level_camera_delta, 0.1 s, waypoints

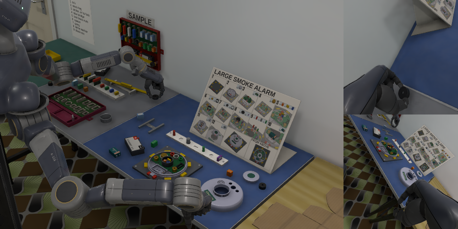R 48 957 953, 0 100 0, 27 0 96, 7, tips 15 31 125, 16 62 125, 6 44 74, -10 40 66, -21 39 60. L -81 1030 1818, 2 100 0, -99 2 -10, 15, tips 14 -25 124, 16 -65 125, 7 -45 63, -10 -42 56, -22 -42 51. Base. Camera 1070, 0 53 85, 100 1 0

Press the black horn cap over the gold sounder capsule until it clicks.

R501501499500500500499t500501500i500500500m500500501r500500500l500500500 L510460430500500500486t501487497i501511497m500500500r500500500l501501501 B500500500
